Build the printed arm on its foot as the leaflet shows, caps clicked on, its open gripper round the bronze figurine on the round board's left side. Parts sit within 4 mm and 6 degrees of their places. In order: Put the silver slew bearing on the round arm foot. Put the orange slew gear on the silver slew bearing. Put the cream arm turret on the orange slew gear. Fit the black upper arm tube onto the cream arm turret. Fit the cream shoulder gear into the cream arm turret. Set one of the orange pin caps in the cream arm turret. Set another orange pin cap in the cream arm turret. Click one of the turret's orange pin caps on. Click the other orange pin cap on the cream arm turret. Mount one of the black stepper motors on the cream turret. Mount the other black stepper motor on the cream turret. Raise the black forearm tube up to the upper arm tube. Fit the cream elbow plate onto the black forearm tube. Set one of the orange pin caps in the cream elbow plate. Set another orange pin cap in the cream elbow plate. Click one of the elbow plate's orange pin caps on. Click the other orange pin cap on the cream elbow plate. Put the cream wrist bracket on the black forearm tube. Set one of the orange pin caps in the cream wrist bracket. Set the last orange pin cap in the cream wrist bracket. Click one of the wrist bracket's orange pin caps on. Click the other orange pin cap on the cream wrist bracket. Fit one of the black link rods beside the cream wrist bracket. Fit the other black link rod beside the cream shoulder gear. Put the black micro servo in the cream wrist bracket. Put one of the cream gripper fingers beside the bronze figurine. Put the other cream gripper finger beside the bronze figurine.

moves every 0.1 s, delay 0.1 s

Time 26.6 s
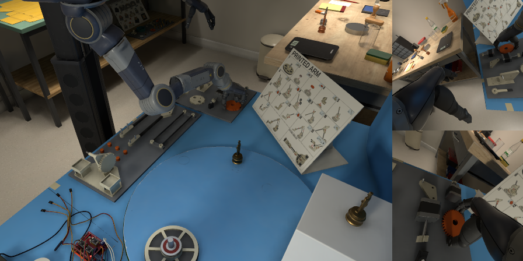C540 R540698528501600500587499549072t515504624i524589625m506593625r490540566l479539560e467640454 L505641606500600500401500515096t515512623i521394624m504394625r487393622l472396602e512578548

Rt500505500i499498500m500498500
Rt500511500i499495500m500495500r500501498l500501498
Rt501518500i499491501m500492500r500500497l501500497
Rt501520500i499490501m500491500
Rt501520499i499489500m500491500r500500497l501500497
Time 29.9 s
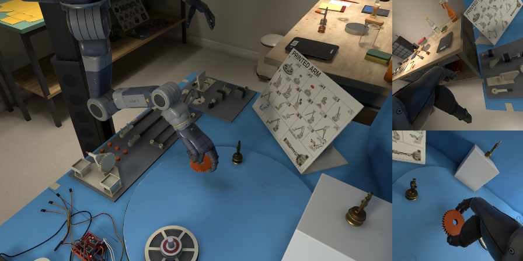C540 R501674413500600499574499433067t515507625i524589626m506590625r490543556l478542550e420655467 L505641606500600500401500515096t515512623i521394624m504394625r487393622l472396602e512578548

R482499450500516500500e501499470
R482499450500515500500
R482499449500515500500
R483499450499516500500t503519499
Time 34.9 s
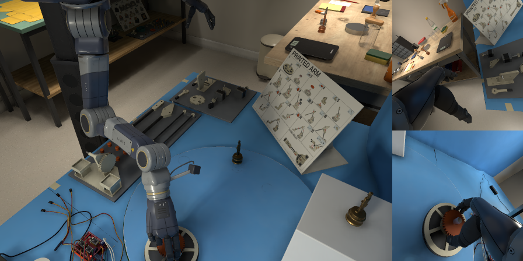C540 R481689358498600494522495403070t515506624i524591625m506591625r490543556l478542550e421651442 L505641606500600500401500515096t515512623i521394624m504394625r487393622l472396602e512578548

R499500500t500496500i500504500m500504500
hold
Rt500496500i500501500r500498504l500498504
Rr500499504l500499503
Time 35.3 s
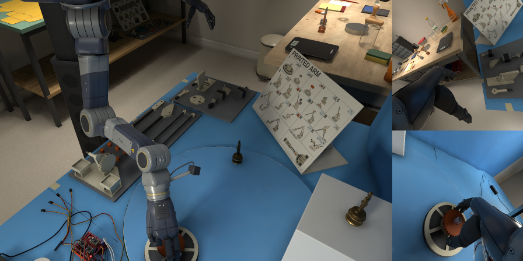C540 R481689358498600494522495403078t515502624i524595626m506595625r490543556l478542551e421651442 L505641606500600500401500515096t515512623i521394624m504394625r487393622l472396602e512578548

R499496500r500498507l501498506
R499493500500501500500r500500504l501499502
R499485501r500500504l500500502
R500478502500500501500r500500502l500500502
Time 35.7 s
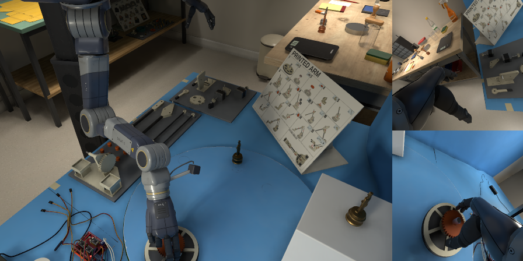C540 R481687358498600494522495402080t515499624i524594625m506595625r490541562l479540556e421651441 L505641606500600500401500515096t515512623i521394624m504394625r487393622l472396602e512578548

R500478501r500500502
R499482501r500500502
R499490501r500500502l500500502
Rr500499501
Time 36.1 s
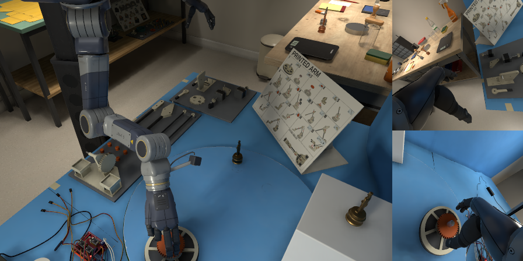C540 R481679358497600494522495403080t515499624i524594625m506595625r490541565l478540558e422650439 L505641606500600500401500515096t515512623i521394624m504394625r487393622l472396602e512578548

Rr500499501
hold
R499499502l501499500
R499496506500499500500e497500500
R500494512500497500500
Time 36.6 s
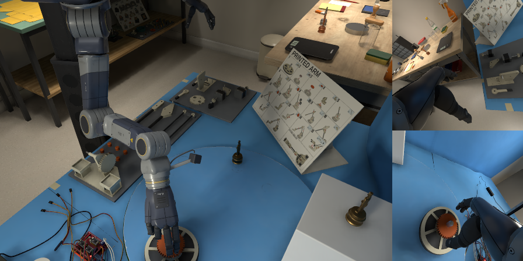C540 R481678359497600494523495403080t515499624i524594625m506595625r490540566l479539559e421650439 L505641606500600500401500515096t515512623i521394624m504394625r487393622l472396602e512578548

R501490521500494500500
R502486530501492500500
R503482537501490500500
R504479543501488500500
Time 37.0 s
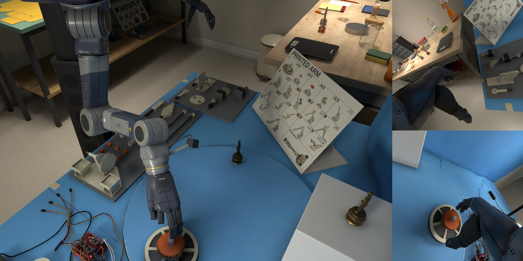C540 R483672371498600494534495406080t515499624i524594625m506595625r490540566l479539559e420653447 L505641606500600500401500515096t515512623i521394624m504394625r487393622l472396602e512578548

R504478546501487500500
R504479547501487500500
R504479547501488500500
R504478546501487500500
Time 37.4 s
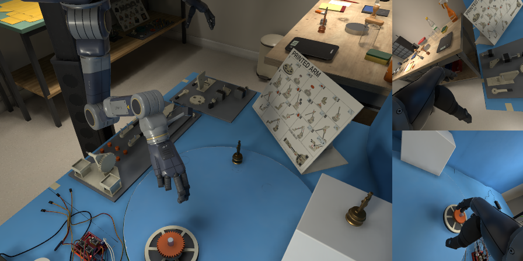C540 R485663391499600495551496414080t515499624i524594625m506595625r490540566l479539559e421655458 L505641606500600500401500515096t515512623i521394624m504394625r487393622l472396602e512578548

R504478546502487501500
R504479545502488501500
R504482539501489500500
R503485533501491500500
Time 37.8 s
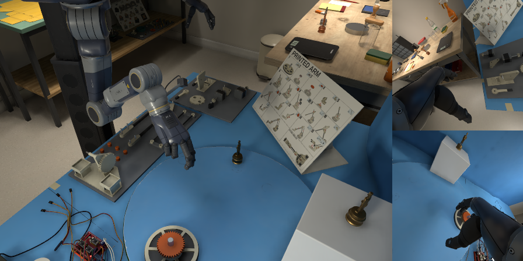C540 R487654411500600496566497425080t515499624i524594625m506595625r490540566l479539559e421655463 L505641606500600500401500515096t515512623i521394624m504394625r487393622l472396602e512578548

R501489524501493500500
R501493515501495500500
R500497507
hold
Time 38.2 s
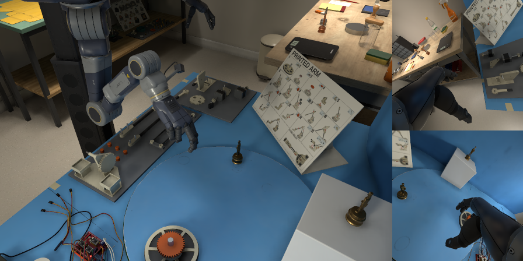C540 R488650418500600497571498430080t515499624i524594625m506595625r490540566l479539559e421655462 L505641606500600500401500515096t515512623i521394624m504394625r487393622l472396602e512578548

hold
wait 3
R499500499
hold
hold
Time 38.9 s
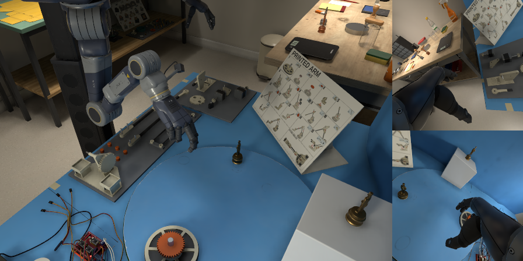C540 R488651418500600497571498430080t515499624i524594625m506595625r490540566l479539559e421655462 L505641606500600500401500515096t515512623i521394624m504394625r487393622l472396602e512578548

hold
B498498497
B493490489
B485480478
B477471467
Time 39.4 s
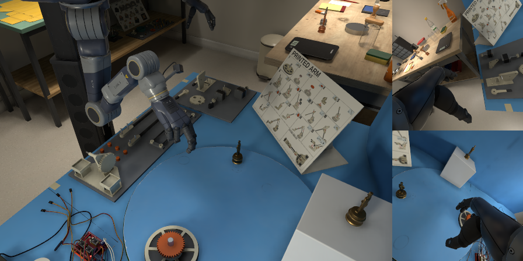C540 R484650415499600496570498428080t515499624i524594625m506595625r490540566l479539559e415655458 L505642603500600499401500517096t515512623i521394624m504394625r487393622l472396602e509578541

B470463458
B465457451
B462454447
B461453445
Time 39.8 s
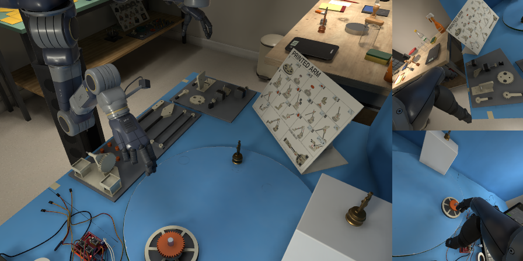C540 R451651390499600497559498419080t515499624i524594625m506595625r490540566l479539559e388655443 L498641573500600500405500530096t515512623i521394624m504394625r487393622l472396602e493578512

B462454447
B465457451
B469462457
B475470465
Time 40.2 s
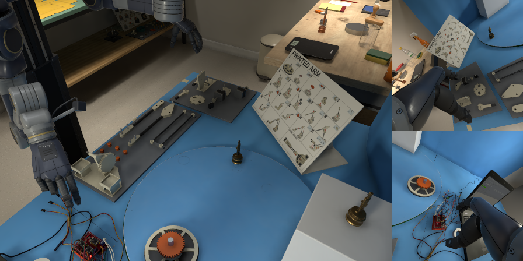C540 R410651369499600497546498411080t515499624i524594625m506595625r490540566l479539559e358655431 L485640542500600500411500545096t515512623i521394624m504394625r487393622l472396602e472578483

B483479475
B491489486
hold
hold
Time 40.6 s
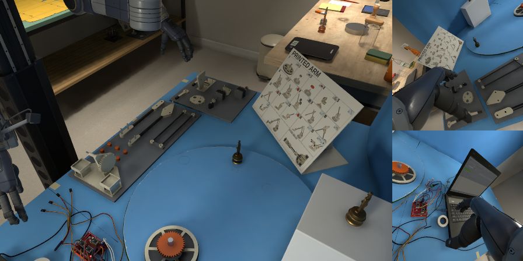C540 R392651363499600497540498408080t515499624i524594625m506595625r490540566l479539559e348655429 L479640531500600500414500551096t515512623i521394624m504394625r487393622l472396602e464578475

hold
hold
hold
hold
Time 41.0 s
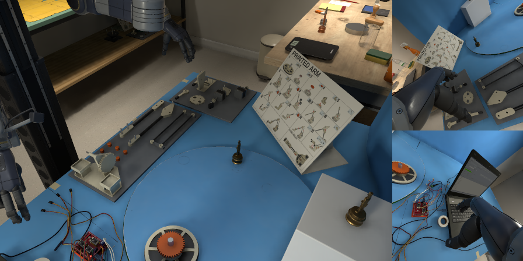C540 R394651363499600497540498408080t515499624i524594625m506595625r490540566l479539559e348655429 L480641532500600500414500551096t515512623i521394624m504394625r487393622l472396602e464578475

hold
hold
hold
hold
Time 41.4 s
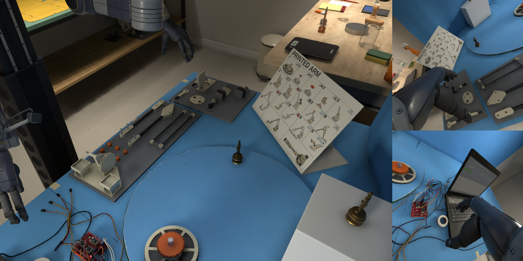C540 R394651363499600497540498408080t515499624i524594625m506595625r490540566l479539559e348655429 L480641531500600500414500551096t515512623i521394624m504394625r487393622l472396602e464578475

hold
Re504500502
hold
Rt500503500i499497500m500497500
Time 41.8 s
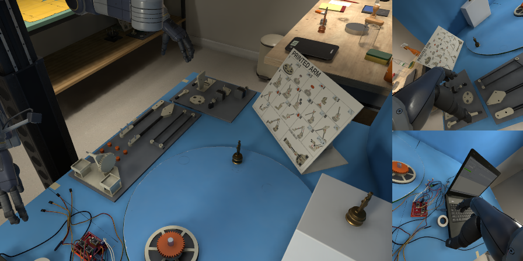C540 R394651363499600497540498408080t515499624i524594625m506595625r490540566l479539559e349655430 L479641531500600500414500551096t515512623i521394624m504394625r487393622l472396602e464578475

R501500505500499500500t500511500i499489500m500488500
R504501512500497500500t500512500i500488500
R508503522500495500500t500511500i500489500m500488500
R512504532500492500500t500510500i500489500m500488500
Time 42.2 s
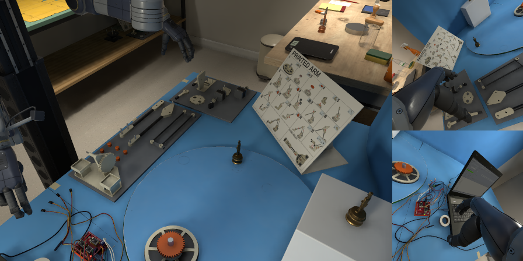C540 R397652370499600497545498411054t515512625i524581626m506581626r490540566l479539559e349655435 L479641531500600500414500551096t515512623i521394624m504394625r487393622l472396602e464578475

R516505541501490500500t500510500i500488500m500488500e496496534
R519506547501488500500t500509500i500495500m500495500e490494535
R520507548501487500500t500503500i500495500m500495500e487492536
R520507548501488499500t500503500i500497500e485490532
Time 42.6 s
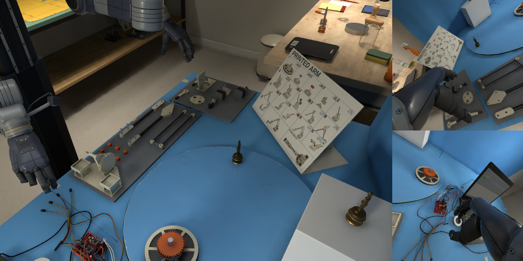C540 R404654388499600498559499419037t515521625i524573626m506573626r490540566l479539559e346652451 L479641532500600500414500551096t515512623i521394624m504394625r487393622l472396602e464578475

R520506549501488499500t500502499m500498499
R520507549501487500500t501515496i499492498m500493497r500500498l500501499
R519508548501487500500t500503499i500498499m500498499r500500499l500501500
R519510547501488500500t501510498i499495499m500494499r500500498l500501499
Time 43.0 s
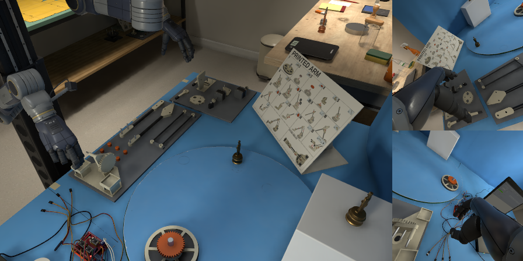C540 R414657409499600499573500432021t515530622i523566624m506567624r490540565l479539559e338648460 L479641532500600500414500551096t515512623i521394624m504394625r487393622l472396602e464578475

R518515543501489499500t500494502i501504501m500503502r500500501l500500501
R516519538501490499500
R511521529501492500500
R507521520501495500500
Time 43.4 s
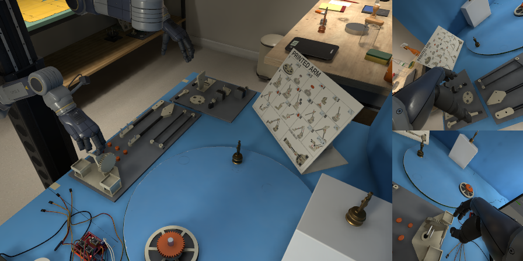C540 R421665426500600500583500444029t515525624i524569625m506569625r490540566l479539559e331645462 L480641532500600500414500551096t515512623i521394624m504394625r487393622l472396602e464578475

R504517511
R501511504500499499500
R499505501
hold
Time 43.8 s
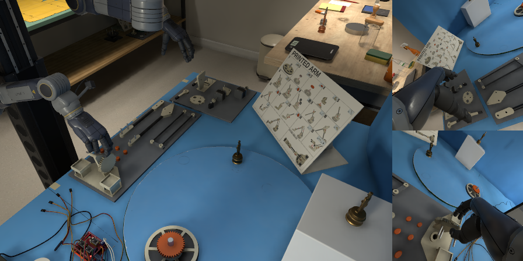C540 R422671429500600500584500446031t515524624i524570625m506570625r490540566l479539559e328644463 L480641532500600500414500551096t515512623i521394624m504394625r487393622l472396602e464578475

R499500500500500500500
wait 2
R499502499
R499506500
R499511501
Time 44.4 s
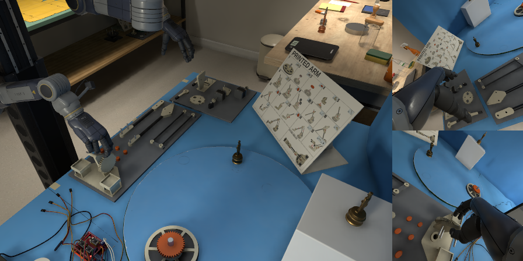C540 R422672429500600500584500446031t515524624i524570625m506570625r490540566l479539559e328644463 L480641532500600500414500551096t515512623i521394624m504394625r487393622l472396602e464578475

R500515501
R500514501
R499512501500499500500
R499508500
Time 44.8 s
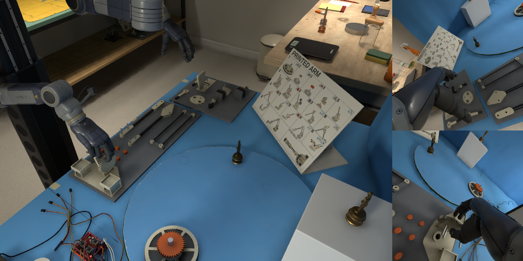C540 R423678429500600500584500446031t515524624i524570625m506570625r490540566l479539559e327643464 L480641532500600500414500551096t515512623i521394624m504394625r487393622l472396602e464578475

R499505500
hold
hold
hold
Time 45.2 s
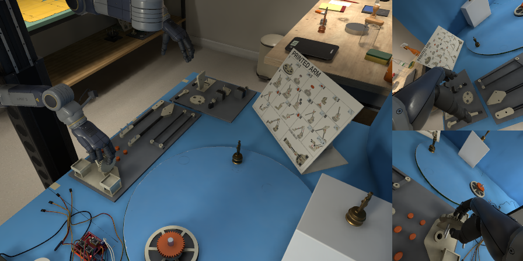C540 R423680429500600500585500447031t515524624i524570625m506570625r490540566l479539559e326642464 L480641532500600500414500551096t515512623i521394624m504394625r487393622l472396602e464578475

Rt500505500i500495500m500495500
hold
Rt500505500i500495500m500495500
Rt500504500i500495500m500495500
Rt500504500i500495500m500495500
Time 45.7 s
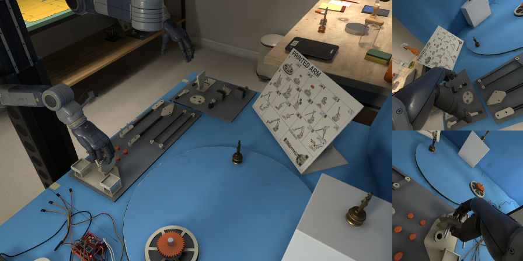C540 R423680429500600500585500447019t515529624i524564625m506564626r490540566l479539559e326642464 L480641532500600500414500551096t515512623i521394624m504394625r487393622l472396602e464578475

Ri500495500m500494500
Rt499500500i499499500m500499500
Rt500510497i499495498m500495497r500500499l500500499
Rt502521493i498490496m499490495r500500497l500500497
Rt503528489i498486495m499486493l501500497
Rr500500497
